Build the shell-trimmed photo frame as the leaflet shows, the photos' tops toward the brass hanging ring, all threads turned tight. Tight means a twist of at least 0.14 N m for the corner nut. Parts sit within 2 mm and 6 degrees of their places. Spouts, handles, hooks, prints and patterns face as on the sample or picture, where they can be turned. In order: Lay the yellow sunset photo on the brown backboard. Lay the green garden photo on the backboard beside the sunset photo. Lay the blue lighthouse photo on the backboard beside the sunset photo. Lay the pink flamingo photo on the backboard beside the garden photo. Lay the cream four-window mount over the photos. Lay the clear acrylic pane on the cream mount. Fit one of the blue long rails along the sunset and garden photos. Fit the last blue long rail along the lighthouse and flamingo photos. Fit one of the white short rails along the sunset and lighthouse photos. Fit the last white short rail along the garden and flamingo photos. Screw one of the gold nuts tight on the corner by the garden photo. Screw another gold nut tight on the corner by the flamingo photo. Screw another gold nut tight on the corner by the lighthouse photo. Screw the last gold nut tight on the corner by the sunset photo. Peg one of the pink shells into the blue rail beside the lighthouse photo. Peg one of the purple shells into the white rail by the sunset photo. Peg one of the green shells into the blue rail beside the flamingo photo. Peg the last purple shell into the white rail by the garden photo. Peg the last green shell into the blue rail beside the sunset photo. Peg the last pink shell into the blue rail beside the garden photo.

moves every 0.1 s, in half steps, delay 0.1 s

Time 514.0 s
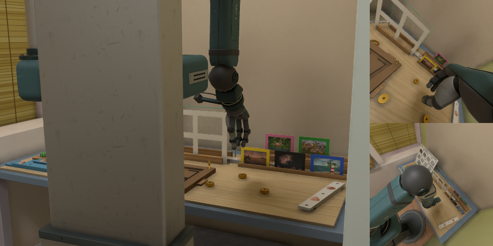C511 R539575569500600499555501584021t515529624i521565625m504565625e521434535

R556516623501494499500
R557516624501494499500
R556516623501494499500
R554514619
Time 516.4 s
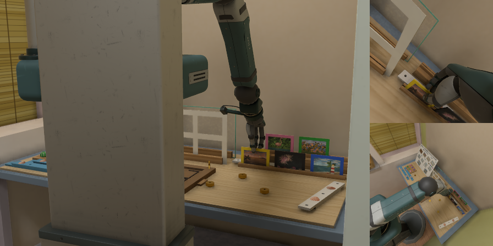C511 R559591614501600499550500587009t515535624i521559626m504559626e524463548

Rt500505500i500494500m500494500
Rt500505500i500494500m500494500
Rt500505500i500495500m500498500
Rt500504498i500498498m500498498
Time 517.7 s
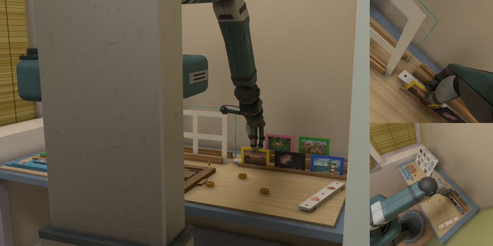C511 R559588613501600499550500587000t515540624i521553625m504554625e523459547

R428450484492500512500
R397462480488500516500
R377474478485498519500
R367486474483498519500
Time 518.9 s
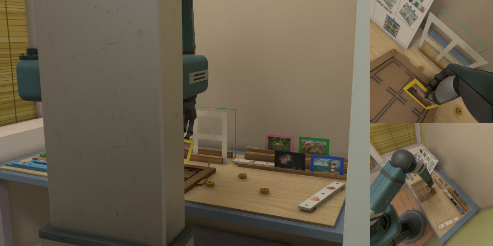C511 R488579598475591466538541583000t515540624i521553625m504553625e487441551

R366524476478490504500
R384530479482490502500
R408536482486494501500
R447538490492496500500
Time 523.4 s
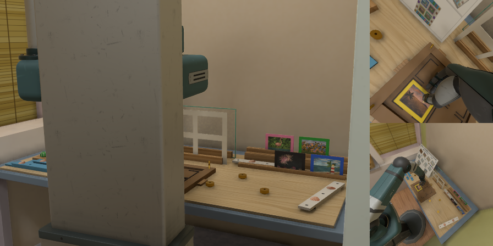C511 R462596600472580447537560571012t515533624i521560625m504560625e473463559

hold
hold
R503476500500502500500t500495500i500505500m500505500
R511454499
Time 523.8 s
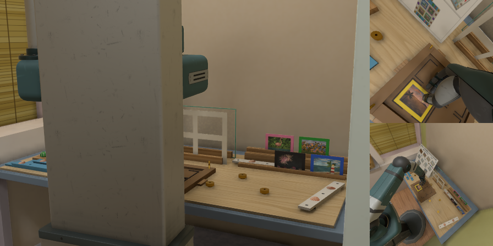C511 R462594600472580447538560571014t515532624i521561625m504562625e473460558

R551452503507504501500
R597464506513506501500
R631476510517510499500
R642480510517510496500
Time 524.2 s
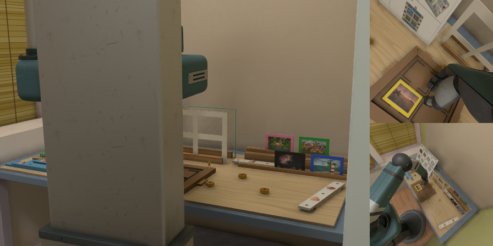C511 R479586602470584455541554573021t515529624i521565625m504565625e484452556

R643482508517510496500
R643482508517508493500
R645484510518508492500
R646484508517508491500
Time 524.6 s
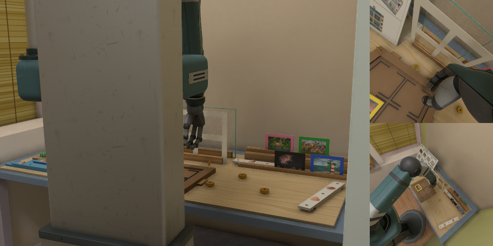C511 R508583604471590467548543576022t515529624i521565625m504565625e501449552

R645484507515506489500
R643484508515504486500
R645484510515504486500
R645484510513504485500
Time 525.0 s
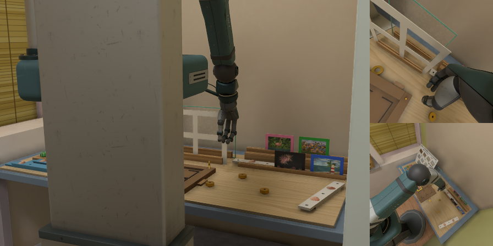C511 R534580606476594477553532578022t515529624i521565625m504565625e512449549

R643484508512502484500
R643484508512502484500
R643484508512500481500
R643484508510500480500
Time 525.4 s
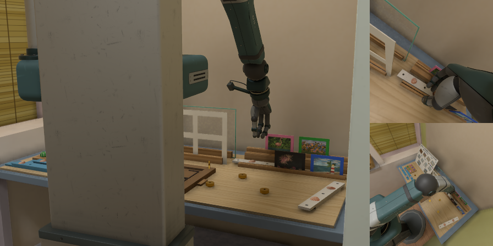C511 R567576609488598486558518580022t515529624i521565625m504565625e527454543

R641484508509500481500
R641484508507498480500
R639484510509498478500
R627490509507498480500
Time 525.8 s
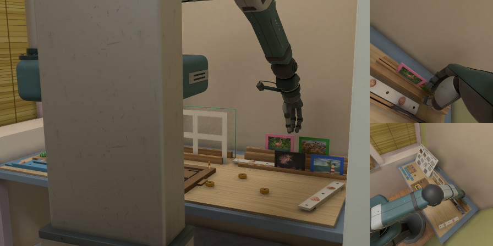C511 R597573612502600492559505581022t515529624i521565625m504565625e536464539

R587510505505498486500
R543530503
R516528501
hold
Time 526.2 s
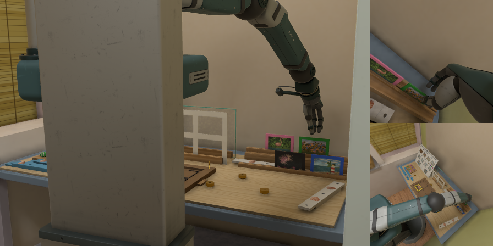C511 R609576613508599493558501581022t515529624i521565625m504565625e539474537

R500500500501500499500
hold
hold
R499510501
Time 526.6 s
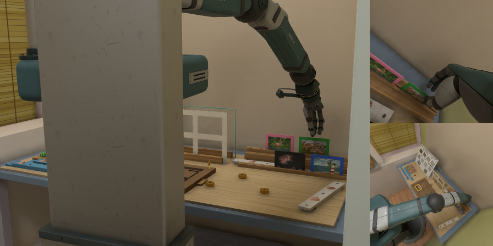C511 R609577612509599494558500581022t515529624i521565625m504565625e540476537

R499520501500498500500
R499526501
R499524501
hold
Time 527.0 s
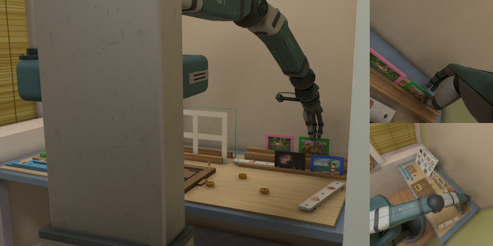C511 R609581613509599494558500581022t515529624i521565625m504565625e540480537

R500506500
hold
hold
Rt500504500i500496500m500495500
hold
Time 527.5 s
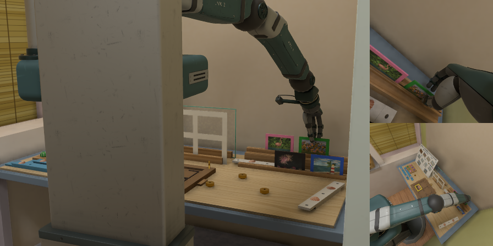C511 R609582613509599494558500581022t515529624i521565625m504565625e540481537

Rt500504500i500496500m500495500
Rt500503500i500496500m500495500
Rt500503500i500496500m500495500
Rt500503500i500496500m500495500
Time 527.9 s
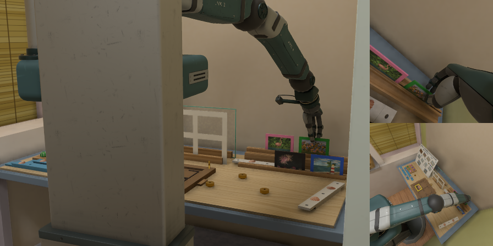C511 R609582613509599494558500581010t515533624i521559625m504558625e540481537

Rt500503500i500496500m500495500
Rt500503500i500496500m500495500
Rt500504500i500496500m500496500
Rt500499500i500495500m500500499
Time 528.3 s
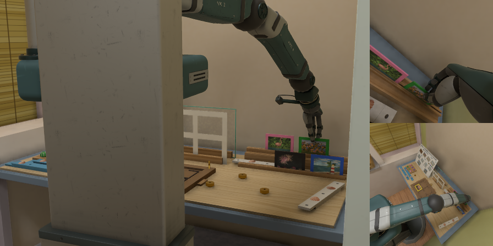C511 R609582613509599494558500581003t515536624i521555625m504554626e540481537

Rt500503499i500499500m500498499
Rt501508497i500497498m501496498
Rt501513496i499495497m501494498
hold
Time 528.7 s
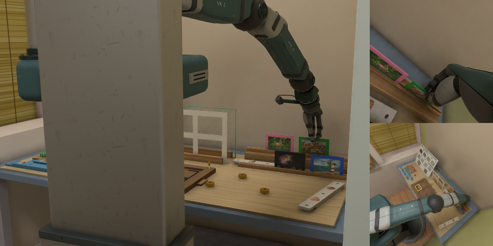C511 R609582613509599494558500582000t515537624i521551625m504553626e540481537

Rm500494497
Ri500495498
R500498500500500500500
hold
hold
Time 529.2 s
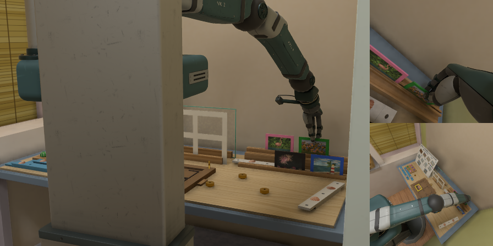C511 R609582613509599494558500582000t515538624i521551624m504553626e540481537

hold
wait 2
R501498499
hold
hold
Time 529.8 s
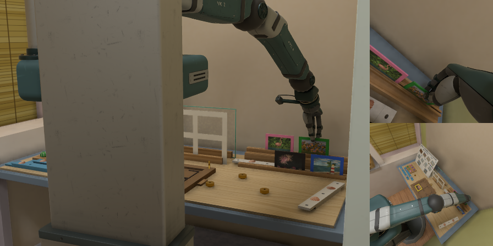C511 R609582613509599494558500582000t515538624i521551624m504553626e540481537

hold
R500478500
R500458500
R499438499
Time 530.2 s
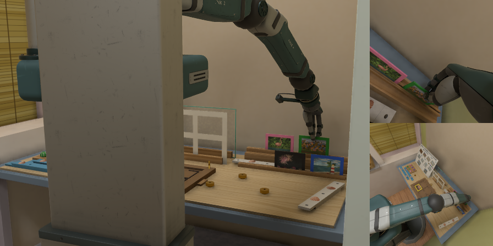C511 R609578613509599494558500582000t515538624i521551624m504552625e540477537

R492436490499500501500
R467450468496500504500
R435474444495502509500
R405494438494502513500
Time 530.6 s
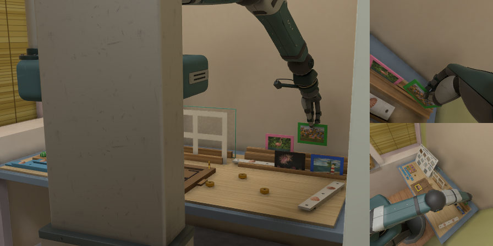C511 R605569609508599492558502581000t515538624i521552625m504552625e539465536

R387508446490502518500
R377518457487500521500
R374522464486498522500
R371522467484498521500
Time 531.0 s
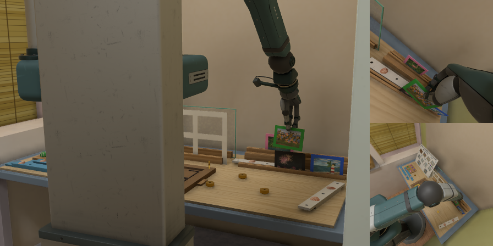C511 R578571597495599485557516580000t515538624i521552625m504552625e531447536

R368520470484498521500
R370520471483496519500
R368520473481494518500
R370522474481494518500
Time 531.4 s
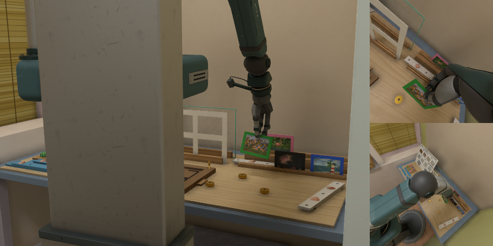C511 R555574591484595475553530579000t515538624i521552625m504552625e525442538

R369522478480494517500
R366524481478490515500
R365524486477488514500
R365522489475488513500
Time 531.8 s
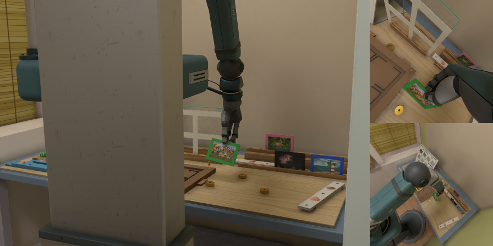C511 R524579585475587458542549576000t515538624i521552625m504552625e511441545

R366522490474486511500
R368522491474484508500
R371526491475484507500
R389528492479486503500
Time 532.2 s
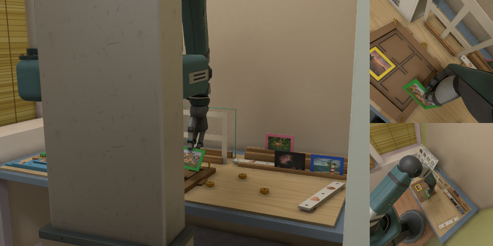C511 R496583583475576440531564570000t515538624i521552625m504552625e496446553

R413534492483488501500
R452536497
R484536499497498500500
R503524500
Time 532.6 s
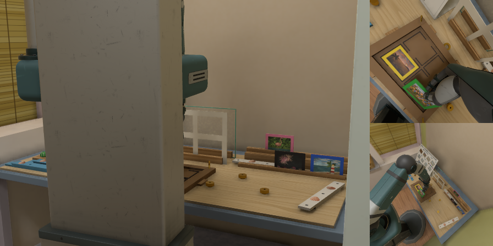C511 R484589581478571433527570566000t515538624i521552625m504552625e488452556

hold
R503500500500500500500
R500498500
hold
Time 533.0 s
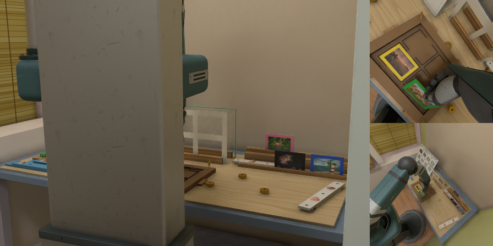C511 R485592581478571433527570566000t515538624i521552625m504552625e488455557

hold
hold
R501502501508500500500
R501504501514502499500
R501506501511502499500
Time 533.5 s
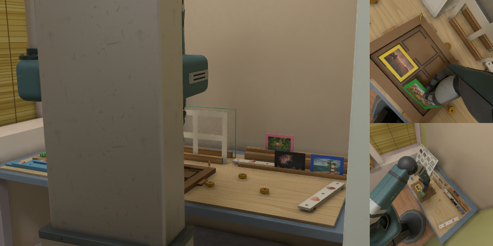C511 R485592582478574437527567569000t515538624i521552625m504552625e488454556

R500508500
R501508499
R503504500
hold
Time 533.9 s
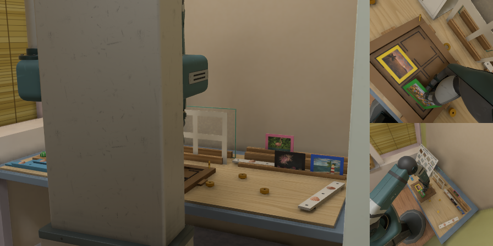C511 R485593582478576438528565570000t515538624i521552625m504552625e488454557

R501500499
hold
hold
Rt501508497i499496498m500496498
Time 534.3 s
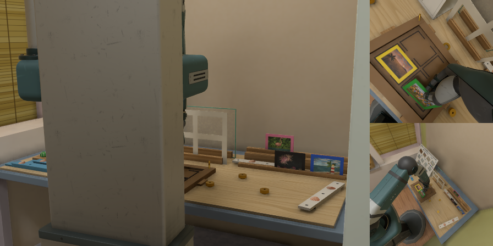C511 R485593582478576438528565570000t515538624i521552625m504552625e489454557

Rt500503499i500499499m500499499
Rt500499500i500501500m500501500
Rt500497500i500503500m500503500
Rt500495500i500504500m500505500
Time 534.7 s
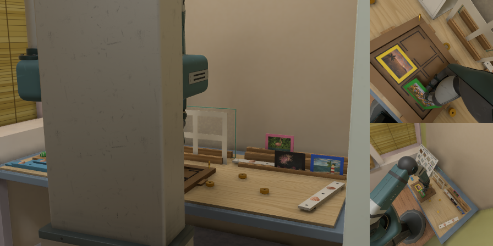C511 R485593581478576438528565570002t515537624i521554625m504553625e489454557

Rm500504500
Rt500499500i500503500m500505500
Ri500503500
Rt500500501i500503501
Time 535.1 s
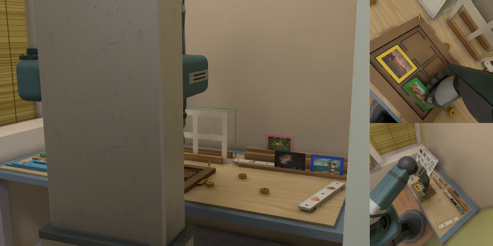C511 R485593581478576438528565570010t515534624i521558624m504559625e489454557

hold
R501500501
R505500507503504500500
R508502512506510500500
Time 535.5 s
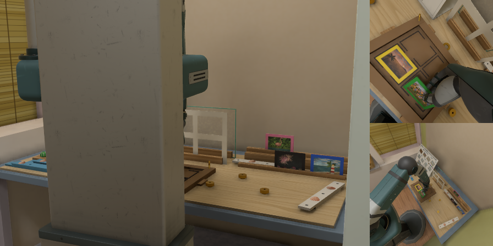C511 R485594582478576439528565571012t515533625i521560626m504560625e489454557

R508510512508514500500
R506518508510514498500
R503530506507512498500
R502538504
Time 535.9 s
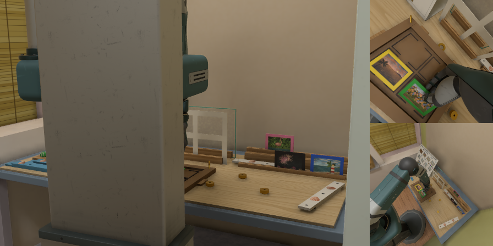C511 R487597584473579446536561571012t515533625i521560626m504560625e490456557

R503532506503504500500
R505516507
R505498507
R505484507
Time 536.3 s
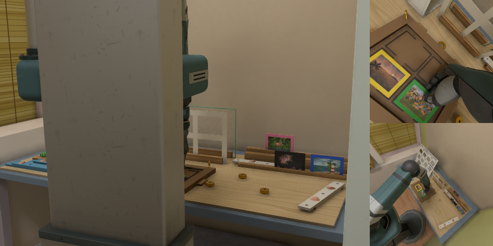C511 R487601586472580447537560571012t515533625i521560626m504560625e490460558

R505472507
R503466506
R502476504
hold
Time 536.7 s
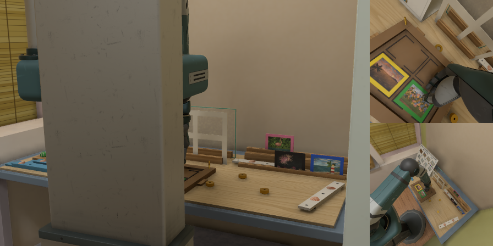C511 R488596587472580447537560571012t515533625i521560626m504560625e491456557

hold
hold
hold
hold
R501478499t500495500i500505500m500506500
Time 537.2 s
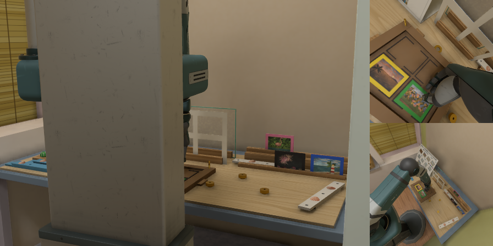C511 R488595587472580447537560571012t515533625i521560626m504560625e491456557

R510458498500502500500
R547456499507504498500
R588468498513508498500
R619480497517510496500
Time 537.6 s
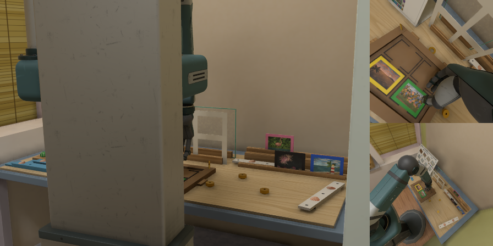C511 R494589587472582450539557572021t515529625i521565626m504566625e493450555

R631486495519510493500
R634490494519508491500
R636490496518508489500
R636490496516506488500
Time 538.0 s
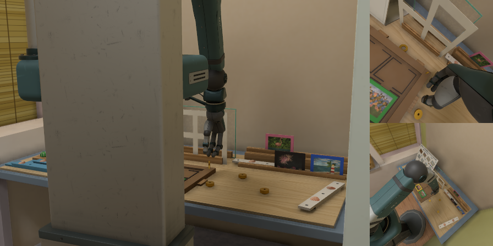C511 R524586587474590465548544576022t515529625i521565626m504566625e512446547

R637490494516506485500
R639490496516504482500
R637492494516504482500
R636492496513502482500
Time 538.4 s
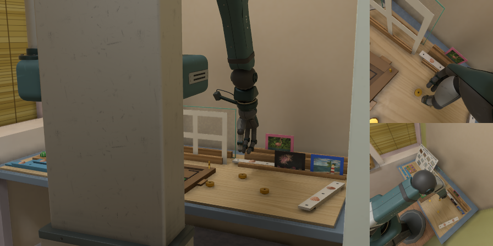C511 R552584587483596476554529579022t515529625i521565626m504566625e525447541

R636492496512500481500
R637492494512500478500
R637490494510500477500
R634492494507498477500
